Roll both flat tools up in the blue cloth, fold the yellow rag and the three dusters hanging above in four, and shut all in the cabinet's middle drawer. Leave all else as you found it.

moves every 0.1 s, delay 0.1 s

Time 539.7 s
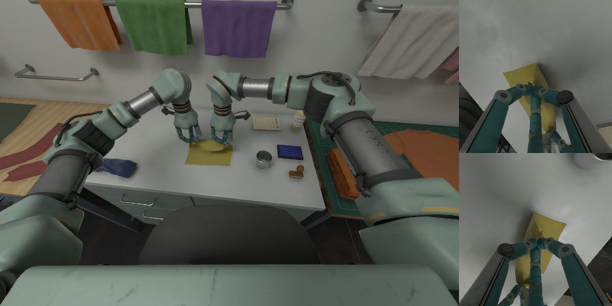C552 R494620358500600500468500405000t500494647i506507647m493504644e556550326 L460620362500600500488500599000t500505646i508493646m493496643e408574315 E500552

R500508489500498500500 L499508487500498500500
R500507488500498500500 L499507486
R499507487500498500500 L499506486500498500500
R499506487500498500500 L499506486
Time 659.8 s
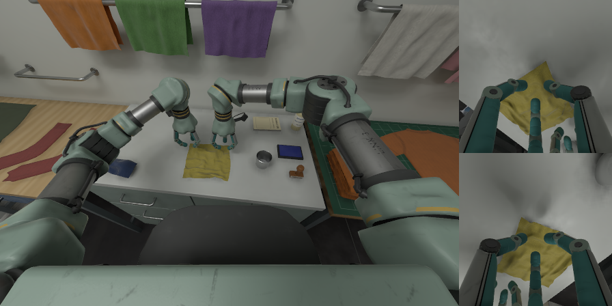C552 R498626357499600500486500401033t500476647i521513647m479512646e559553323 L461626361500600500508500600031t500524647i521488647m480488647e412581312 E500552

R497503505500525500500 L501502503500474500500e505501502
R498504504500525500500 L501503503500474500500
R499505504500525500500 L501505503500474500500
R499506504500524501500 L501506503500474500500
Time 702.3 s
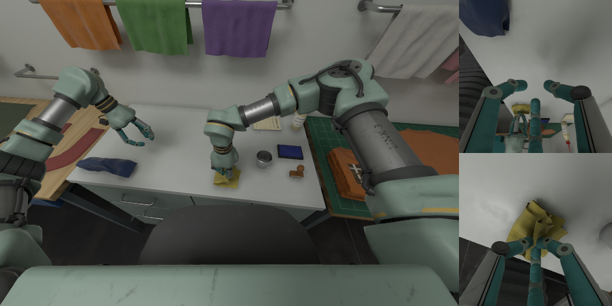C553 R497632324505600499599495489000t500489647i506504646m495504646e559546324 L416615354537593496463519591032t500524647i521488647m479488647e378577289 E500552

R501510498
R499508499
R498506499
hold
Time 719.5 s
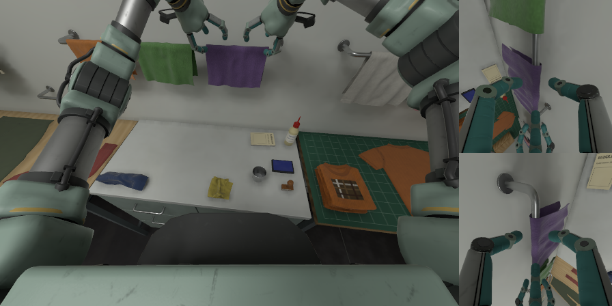C552 R530545405482571568444550434064t500467646i528517647m453527647e588523316 L485545410533571562460451577064t500533647i529484647m453473647e435544325 E500552

R500511509 L501511509
R501510509 L501511508
R501510509 L501511509
R501510509 L500510508
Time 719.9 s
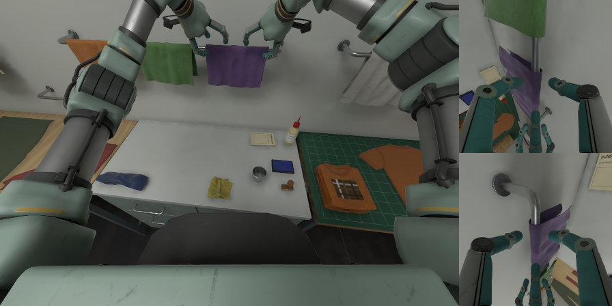C552 R531549409481571568444550434064t500467646i528517647m453527647e587526317 L485549413533571562460451577064t500533647i529484647m453473647e437546325 E500552

R501509508 L500509507
R500507506 L500506505
L500503502
R499501500
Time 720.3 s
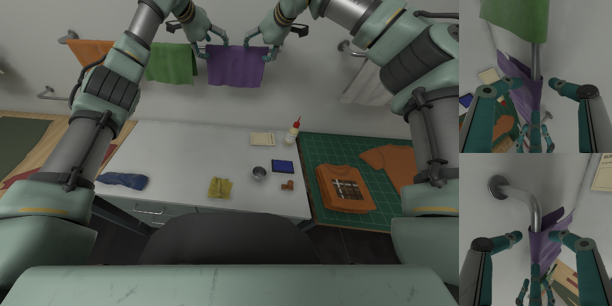C552 R531552411481571568444550434064t500467646i528517647m453527647e586528318 L485551416533571562460451578064t500533647i529484647m453473647e438546325 E500552

L500499498
hold
hold
Lt500495501i496502500
Li497501501
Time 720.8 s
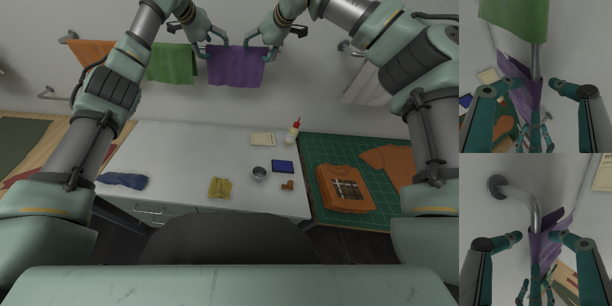C552 R531552412482571568444550434064t500467646i528517647m453527647e585528318 L486552416533571562460451577064t500533647i529484647m453473647e438546325 E500552

Lt500495501i496502501
Lt500495501i496502500
Lt500495500i495503499
Lt500494500i495503499
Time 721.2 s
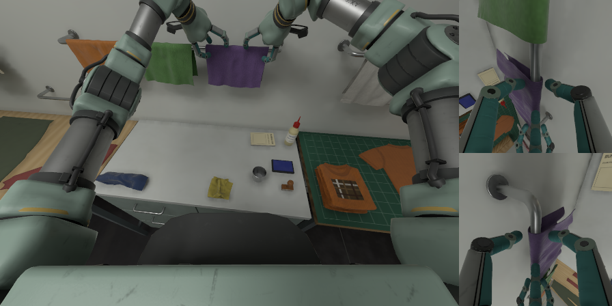C552 R531552412482571568444550434064t500467646i528517647m453527647e585528318 L486552416533571562460451577054t500525648i523487647m453473647e438546325 E500552

Lt500493499i495503499
Lt500493499i495503499
Lt500492498i495503499
Lt500492498i495503499
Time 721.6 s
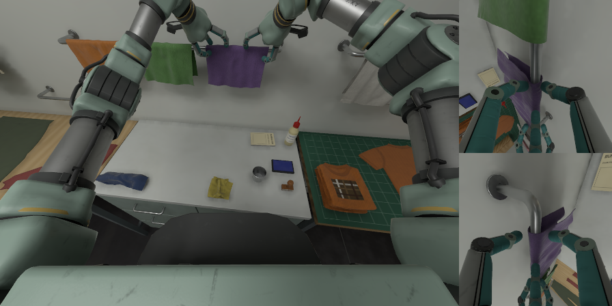C552 R531552412481571568444550434064t500467646i528517647m453527647e585528318 L486552416533571562460451577046t500518647i518490646m453473647e438546325 E500552

Lt500492498i495503499
Lt500492498i495503499
Lt500492497i495504498
Lt500491497i495504498
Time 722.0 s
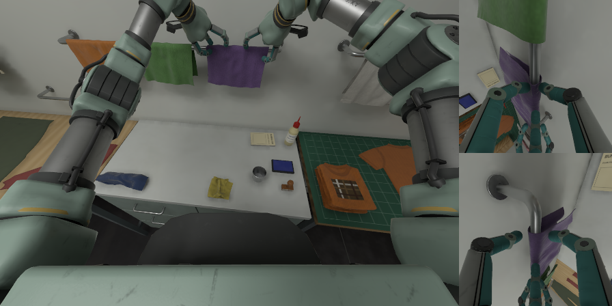C552 R531552412482571568444550434064t500467646i528517647m453527647e585528318 L486551416533571562460451577041t500514647i514490646m453473647e438546325 E500552

Lt500491497i495505498
hold
Rt500501500i499500500 L500501498500500500500t500490496i495505498
Rt500504502i497498501 Lt500489494i496506497
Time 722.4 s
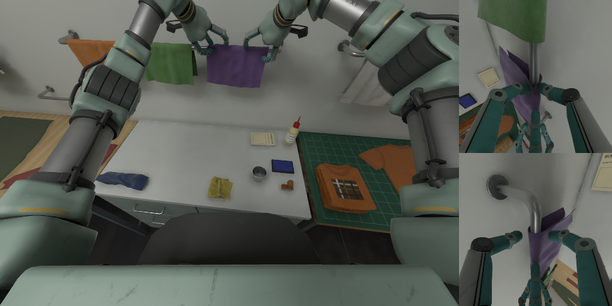C552 R531552412482571568444550434064t500467646i528517647m453527647e585528318 L486551416533571562460451577039t500512647i512490646m453473647e438546325 E500552

Rt500505501 Lt500488494i496506498
Rt500505501i497498501 Li497508497
R500499499t500505501i496497500 Lt500493497
Rt500505501i495497500
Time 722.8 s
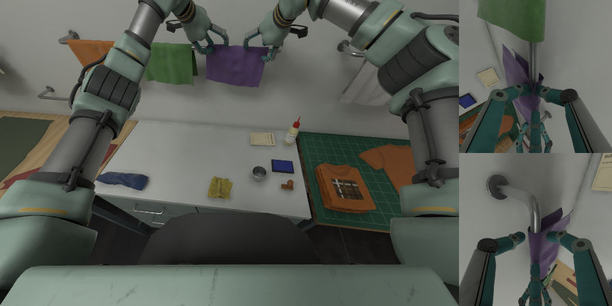C552 R531552412482571568444550434058t500472648i525515648m453527647e585528319 L486551417534570563460450577034t500507645i510490645m453473647e438546325 E500552

Rt500506500i495497499
Rt500507499i495497499
Rt500508499i494497499
Rt500508498i495497499
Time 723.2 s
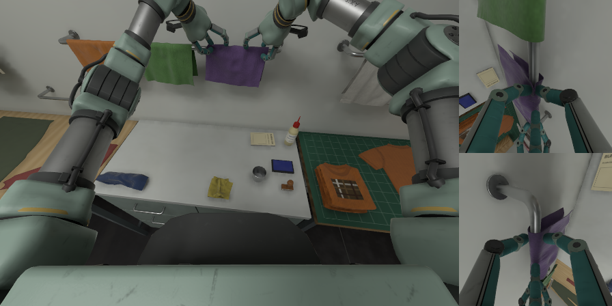C552 R531552412481571568444550434048t500480648i519511647m453527647e585528319 L486550417534570563460450577034t500507645i510490645m453473647e438546326 E500552

Rt500508498i495497499
Rt500509497i495497498
Ri495497498
Rt500509497i495496498
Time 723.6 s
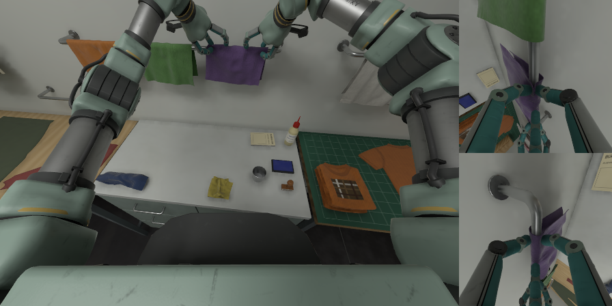C552 R531551412482570569444550434043t500485647i515510646m453527647e585528319 L486550417534570563460450577034t500507645i510490645m453473647e438546325 E500552

Ri495496498
Rt500509497
Rt500510496
Rt500510496i496495498
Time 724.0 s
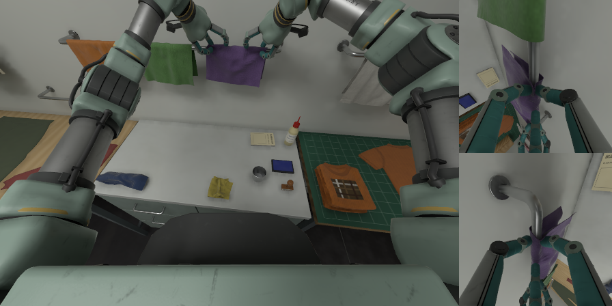C552 R531551412482570569444550434041t500486647i513510646m453527647e585528319 L486550417533570563460450577034t500507645i510490645m453473647e438546326 E500552

Rt500511495
Rt500512494
Rt500512494i496495498
hold
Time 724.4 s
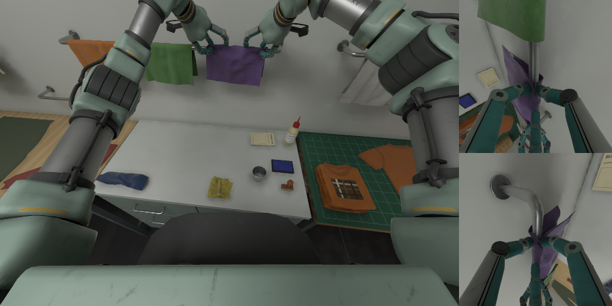C551 R526549408482570569444550434037t500491645i512510646m453527647e580526315 L481549413534570563460450577034t500507645i510491645m453473647e433544323 E500552

Rt500508497i496494498
Rt500507498i497492498
Rt500505499
Rt500505499
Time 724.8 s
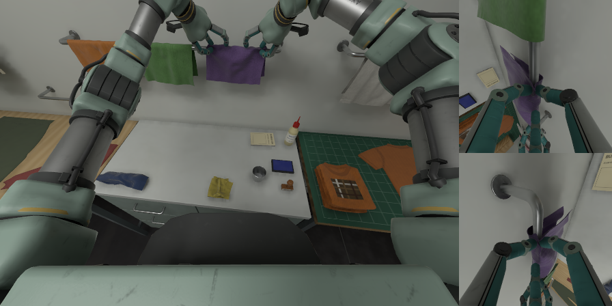C551 R526548408482570569444550434034t500494645i512509646m453527647e580526315 L481549413534570563460450577034t500507645i510491645m453473647e433544323 E500552

Rt500506499 Li497508497
Ri497493497
Rt500506498
hold
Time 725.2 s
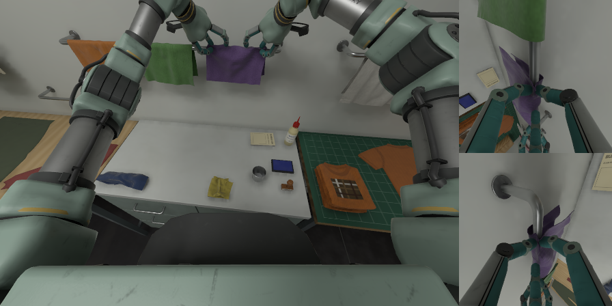C551 R526548408482570569444550435034t500495646i512509646m453527647e580526315 L481549414534570563460450577034t500508645i510491645m453473647e433544323 E500552

hold
hold
hold
hold
